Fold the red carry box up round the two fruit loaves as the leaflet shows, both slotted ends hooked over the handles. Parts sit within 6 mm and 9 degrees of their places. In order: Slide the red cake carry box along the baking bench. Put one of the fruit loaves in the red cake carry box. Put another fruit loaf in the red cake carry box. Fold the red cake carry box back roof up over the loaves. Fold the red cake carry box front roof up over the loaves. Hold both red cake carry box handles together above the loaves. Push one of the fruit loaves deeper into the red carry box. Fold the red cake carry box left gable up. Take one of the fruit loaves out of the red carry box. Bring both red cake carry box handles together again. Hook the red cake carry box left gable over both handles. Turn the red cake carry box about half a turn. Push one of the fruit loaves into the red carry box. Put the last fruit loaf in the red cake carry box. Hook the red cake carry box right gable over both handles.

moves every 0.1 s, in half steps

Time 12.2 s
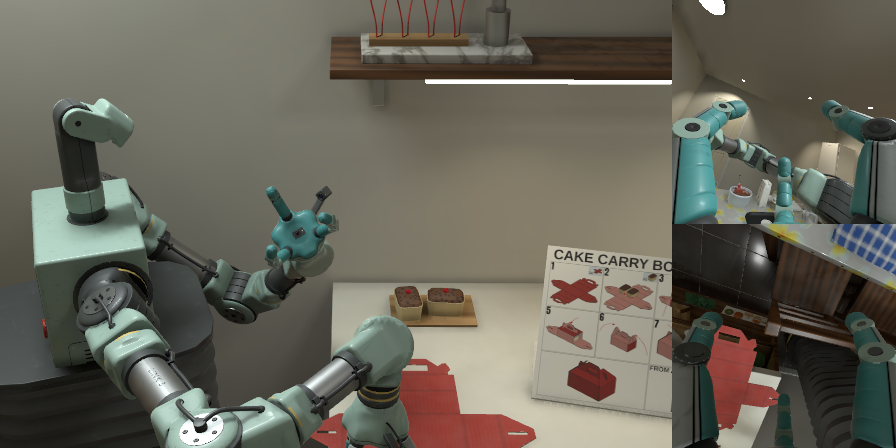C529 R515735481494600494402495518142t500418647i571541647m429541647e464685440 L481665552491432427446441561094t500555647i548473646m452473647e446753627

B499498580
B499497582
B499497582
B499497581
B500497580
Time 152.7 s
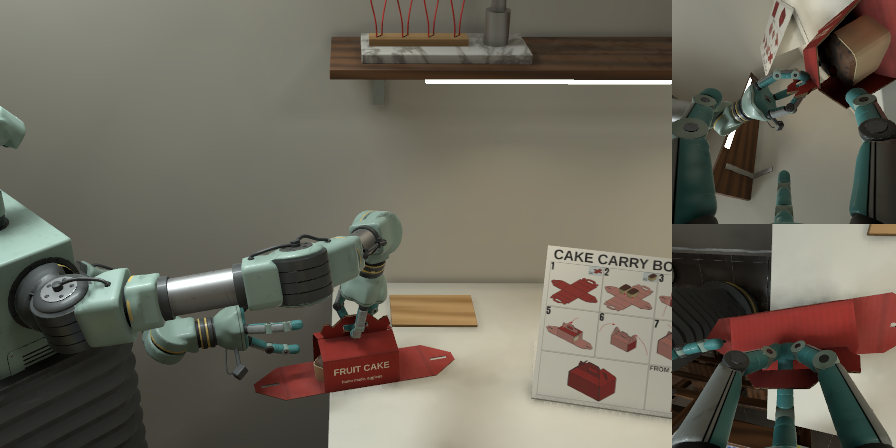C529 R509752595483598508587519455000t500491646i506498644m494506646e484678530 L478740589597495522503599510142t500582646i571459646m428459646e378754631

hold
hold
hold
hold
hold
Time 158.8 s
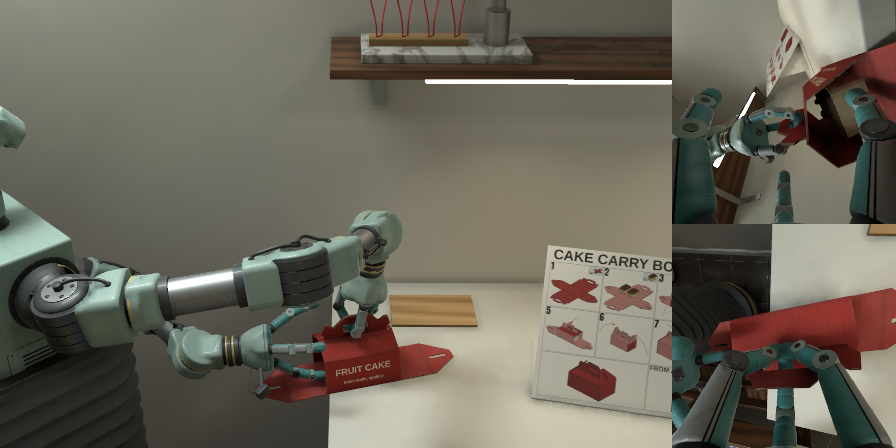C529 R509752595483598508587519455000t500491646i506498644m495506646e484678530 L490751583599495510505600501142t500582646i571459646m428459646e383750628

Rt500521487i475491482 L472458522506486494500
Rt500523485i473490479m525482477 L478448526509480493500e500502496
Rt500525483i470488476m528480473 L492452531511474493500e509498485
Rt500521486i475491481m524482479 L514466531513470493500
L530480530511472493500
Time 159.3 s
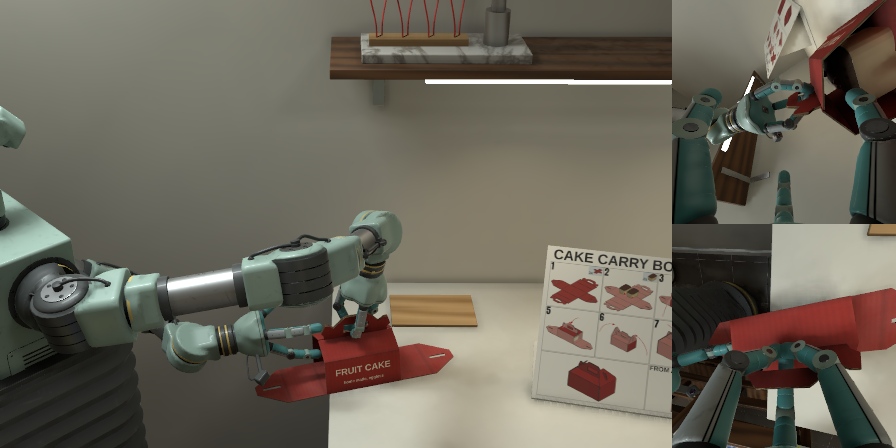C529 R509752595483598508587519455000t500491646i506498644m495506646e484678530 L488742589597489523509599508142t500582646i571459646m428459646e383751627

Rt500524484i472489478m527481475 L540490525508478495500
Rt500523485i473490479m526481476 L543496521
Ri473490480m525482477 L543498517502494498500
Rt500525483i470489476m528480473 L539496515
Rt500528480i468487472m531479469 L531496510
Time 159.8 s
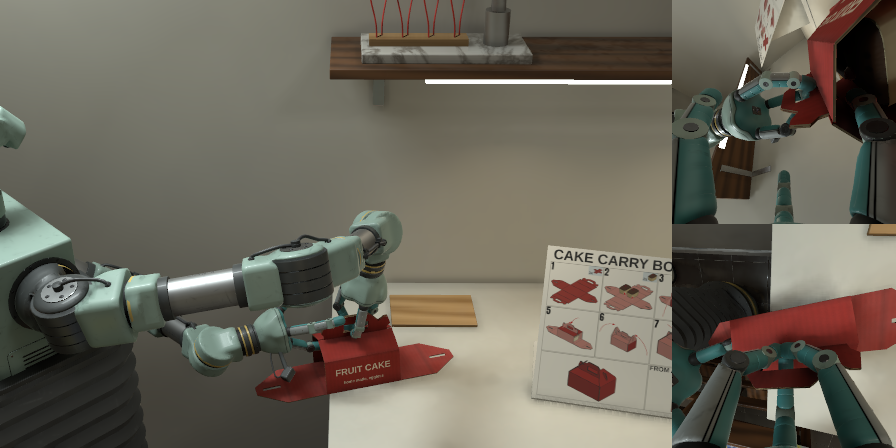C529 R509752595483598508587519455000t500491646i506498644m495506646e484678530 L497742594594486532510599513142t500582646i571459646m428459646e388748620

Rt500527481i469488473m530479470 L522498506
Rt500522486i474491481m524482479 L510500503
Rt500524484i472489478m527481475 L502502500500500500500
Rt500527482i469488474m530479471 L498504500
Rt500522486i474491481m524482479
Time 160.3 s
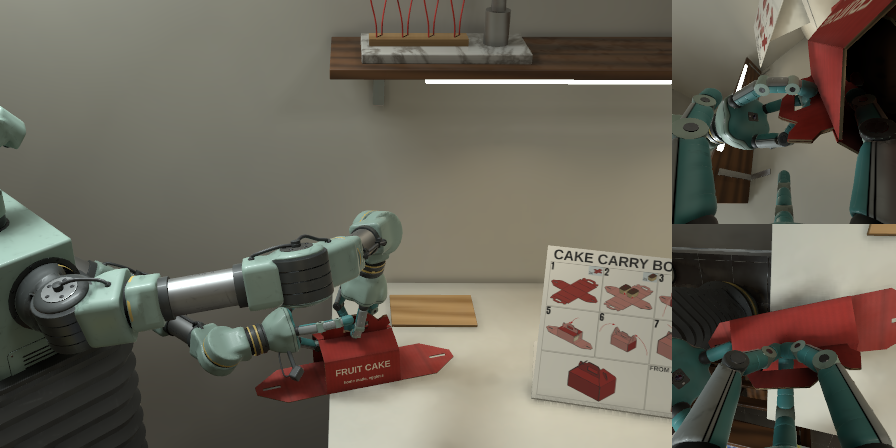C529 R509752595483598508587519455000t500491646i506498644m495506646e484678530 L500742594594486532511599513142t500581646i571459646m428459646e389747619

Ri475491482 L496504500t500501500
hold
hold
Lt500503499
Lt500504499
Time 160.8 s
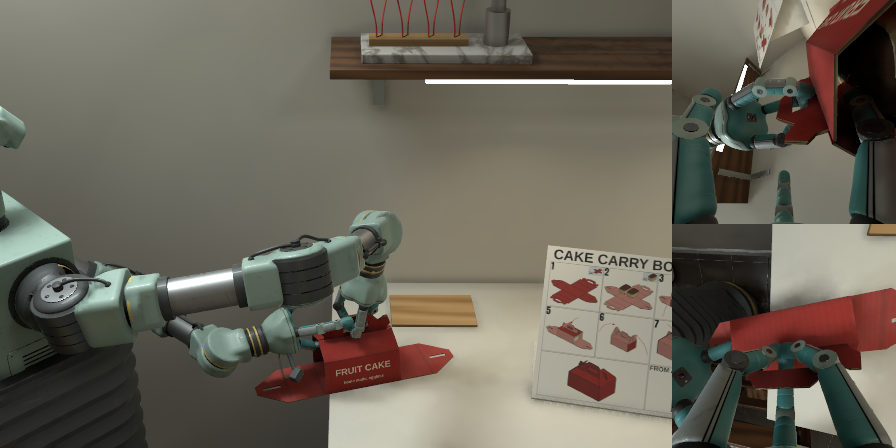C529 R509752595483598508587519455000t500491646i506498644m495506646e484678530 L500743594594486532510599513142t500580647i571459646m428459646e389747619

hold
hold
Lt500504498
Rt500523485i473490479m525482477 Lt500505498
Rt500522486i475491481m524483479
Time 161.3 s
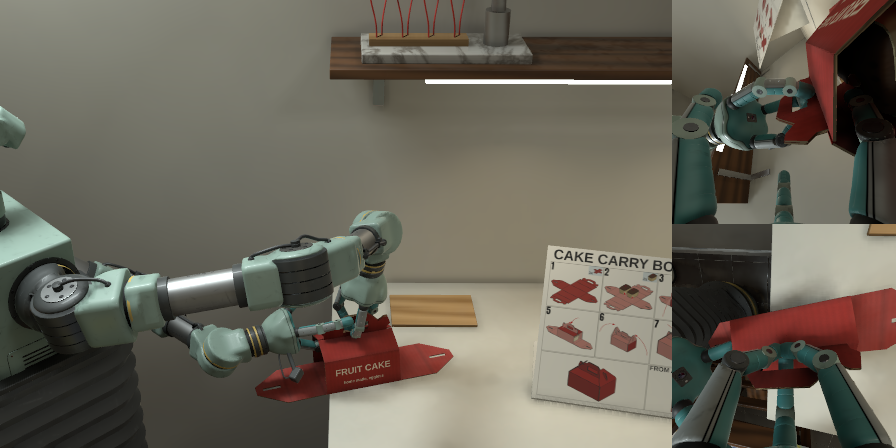C529 R509752595483598508587519455000t500491646i506498644m495506646e484678530 L500743594594486532511599513142t500581647i571459646m428459646e389747619

Lt500505498
hold
Lt500505498
hold
hold
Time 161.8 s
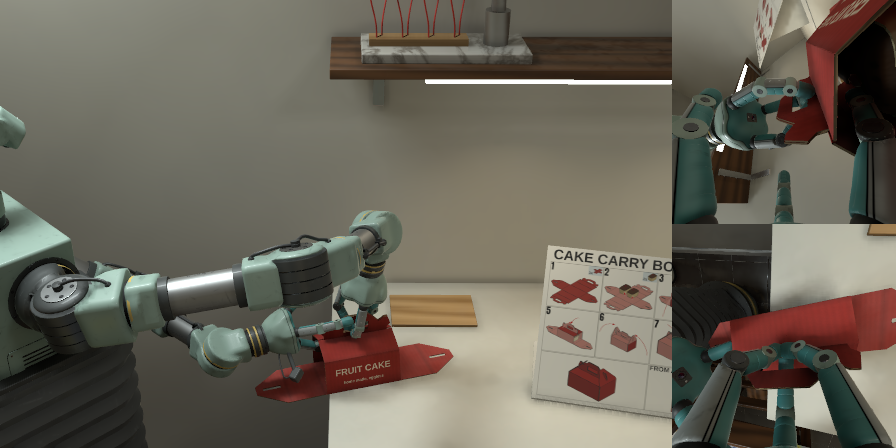C529 R509752595483598508587519455000t500491646i506498644m495506646e484678530 L500743594594486532511599513142t500582647i571459646m428459646e389747619

Lt500505497
hold
hold
hold
hold
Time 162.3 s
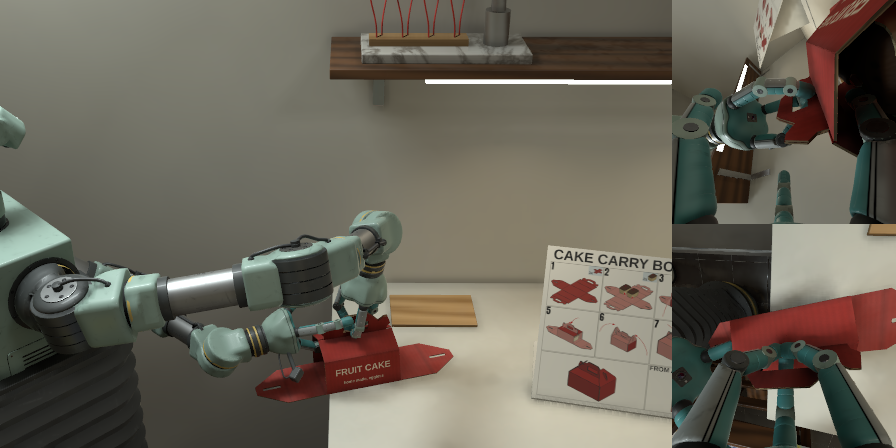C529 R509752595483598508587519455000t500491646i506498644m495506646e484678530 L500743594594486532511599513142t500582646i571459646m428459646e389747619

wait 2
L496498500
L494498500t500506498e504494502
L490498497
L488498497
L488500495
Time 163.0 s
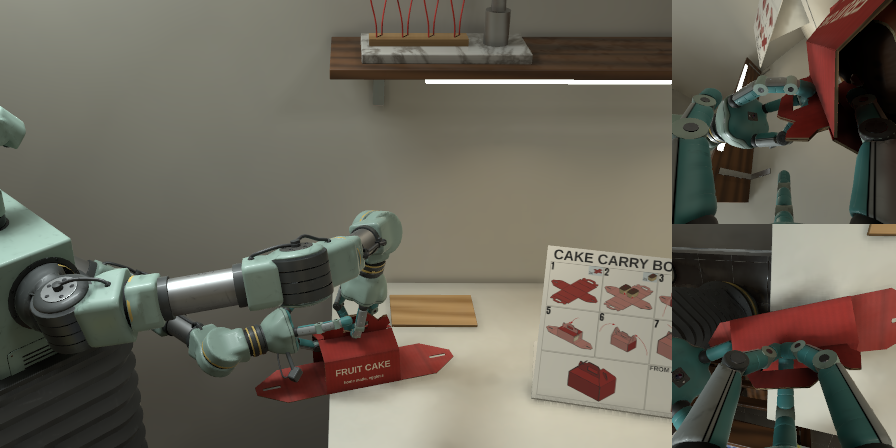C529 R509752595483598508587519455000t500491646i506498644m495506646e484678530 L499742594594486532511599513142t500583646i571459646m428459646e389747620

L488500495
L488500495
L486500495t500504498
L486500495
L486500495
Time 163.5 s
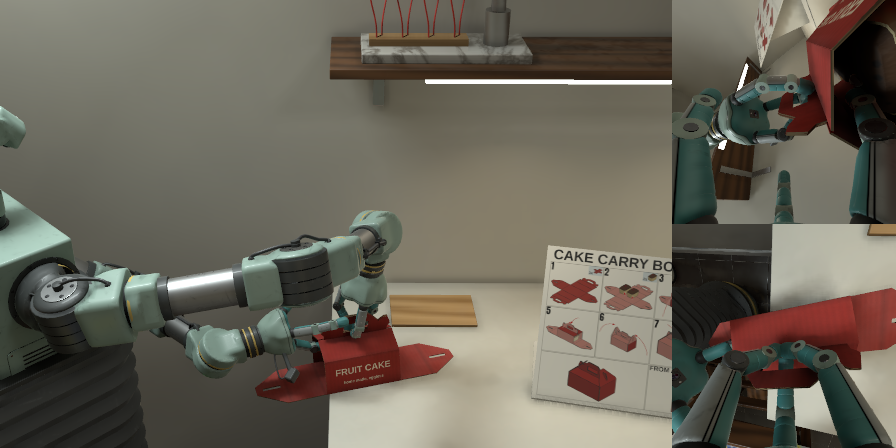C529 R509752595483598508587519455000t500491646i506498644m495506646e484678530 L498742594594485532511598514142t500582647i571459646m428459646e388748620

L486500495t500506498
L486498495
L488498495
L488500495
L490500497
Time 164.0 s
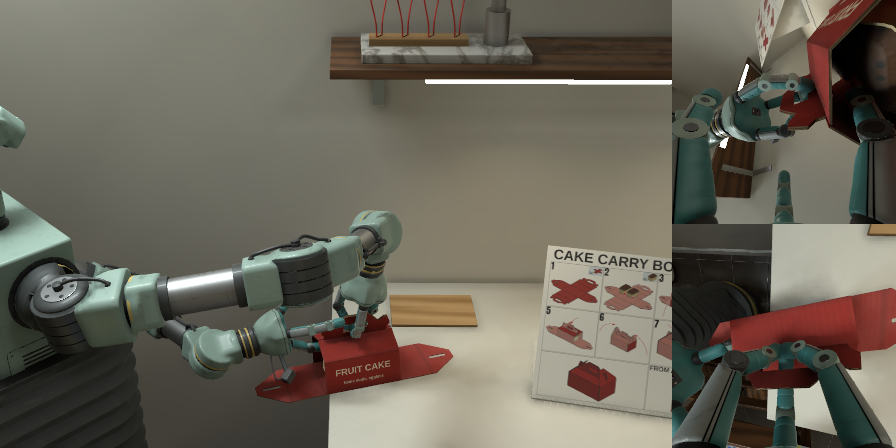C529 R509752595483598508587519455000t500491646i506498644m495506646e484678530 L496742593594485532511598514142t500581647i571459646m428459646e387749620

hold
hold
L494500498
Lt500507497
hold
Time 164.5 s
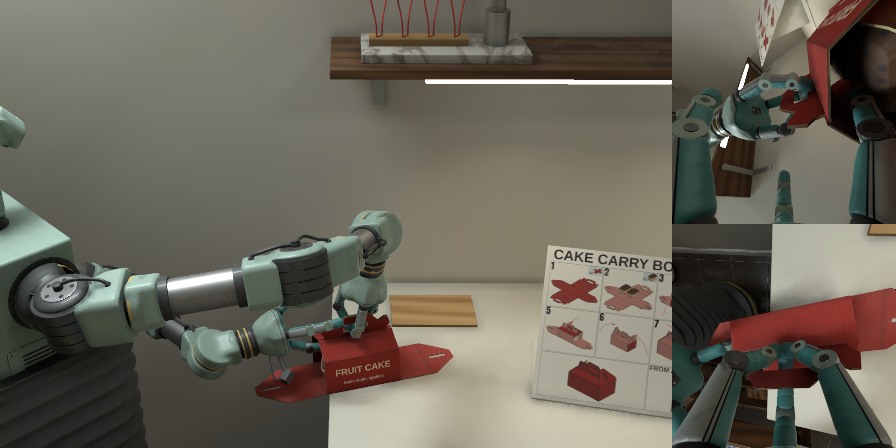C529 R509752595483598508587519455000t500491646i506498644m495506646e484678530 L495742593594485532511598514142t500581647i571459646m428459646e387749620

hold
hold
hold
hold
hold
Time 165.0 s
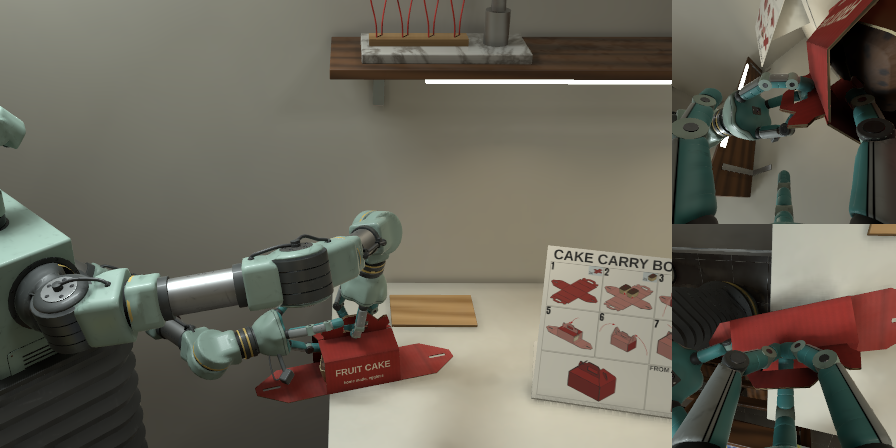C529 R509752595483598508587519455000t500491646i506498644m495506646e484678530 L495742593594485532511598514142t500582647i571459646m428459646e387749620

hold
hold
hold
hold
L498498498
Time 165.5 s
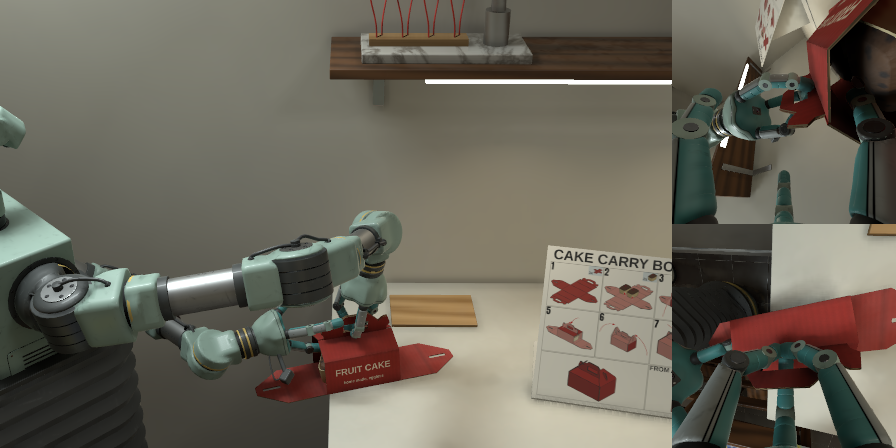C529 R509752595483598508587519455000t500491646i506498644m495506646e484678530 L495742593594485532511598513142t500582647i571459646m428459646e387749620

L500496498
L502494498
L502492498
L500492498
L496492500
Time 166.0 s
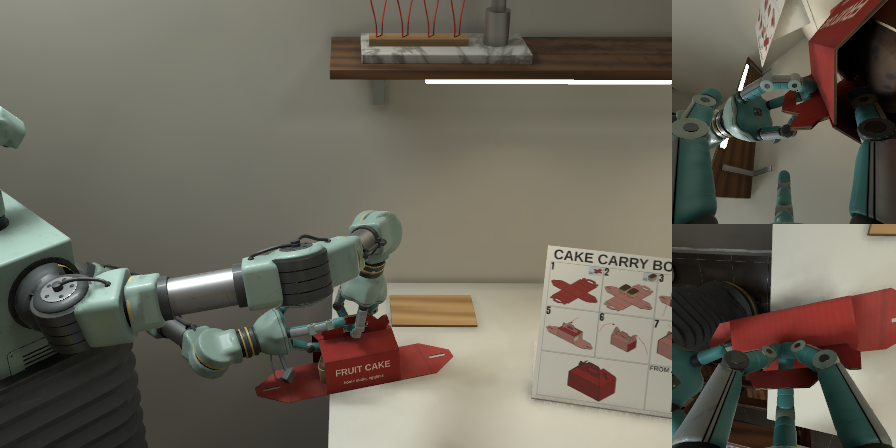C529 R509752595483598508587519455000t500491646i506498644m495506646e484678530 L496742593594485532511599513142t500584646i571459646m428459646e388748620

L488492497t500503498
L478494496
Rt500524484i472489478m527481475 L462494493498502502500t500502499
Rt500527481i469488474m530479471 L450496492496504502500t500502499e478516522
Rt500529479i467486470m532478467 L443496490494508502500t500501500
